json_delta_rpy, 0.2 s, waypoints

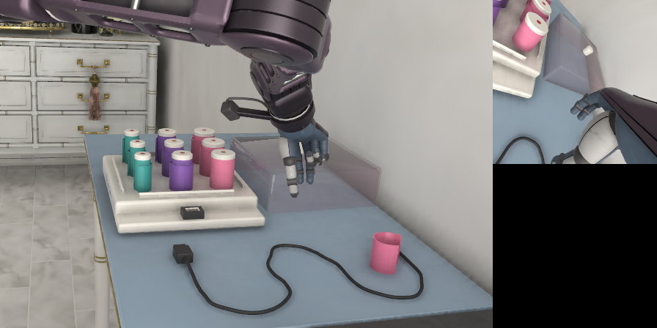R 424 -393 105, 0 -21 -98, 99 15 -3, 59, tips 13 3 105, 20 75 105, 5 75 105, -9 34 55, -18 33 50. Base. Camera -449 -709 418, 87 40 -30, 44 -90 7

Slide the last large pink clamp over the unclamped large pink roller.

{"arm": {"position": {"x": 6.5, "y": -100.3, "z": -16.5}, "rotation": {"roll": -3.8, "pitch": -1.9, "yaw": -12.8}, "thumb": {"thumb_x": 0.1, "thumb_y": -0.4, "thumb_z": -0.1}, "index": {"index_x": -0.1, "index_y": 0.9, "index_z": -0.1}, "middle": {"middle_x": 0.0, "middle_y": 0.9, "middle_z": 0.0}, "ring": {"ring_x": 0.0, "ring_y": 0.0, "ring_z": -0.3}, "little": {"little_x": 0.9, "little_y": 0.1, "little_z": -1.5}}, "base": {"forward": -0.3, "left": -0.4, "turn_left": 0.0}}
